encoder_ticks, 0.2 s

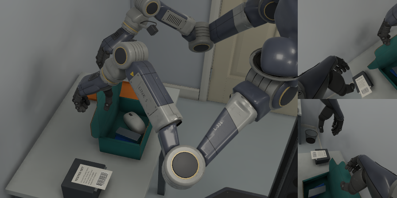R joints 5 54 -36 85 38 -87 3, 553 28 329, 1 9 -100, 75 65 7, 40, tips 15 19 124, 21 74 125, 4 74 125, -13 75 122, -28 77 109. L joints 51 72 -65 101 51 -89 37, 540 231 352, -1 0 -100, -100 0 1, 44, tips 15 -17 124, 21 -76 125, 4 -77 125, -12 -76 122, -28 -78 109. Torso joints 651. Base. Camera 184 1006 1121, 19 -72 -66, -96 -26 1
2100,2666,1641,3019,2486,1064,2086,40,15,19,124,21,74,125,4,74,125,-13,75,122,-28,77,109,2625,2867,1309,3202,2633,1040,2475,44,15,-17,124,21,-76,125,4,-77,125,-12,-76,122,-28,-78,109,651,0,0,2048

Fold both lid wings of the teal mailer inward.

2124,2646,1652,3039,2437,1064,2154,40,15,20,124,20,75,125,4,75,125,-13,75,122,-27,77,109,2564,2866,1280,3140,2598,1082,2496,34,15,-28,123,21,-71,125,4,-75,125,-12,-74,122,-27,-77,109,652,0,0,2048
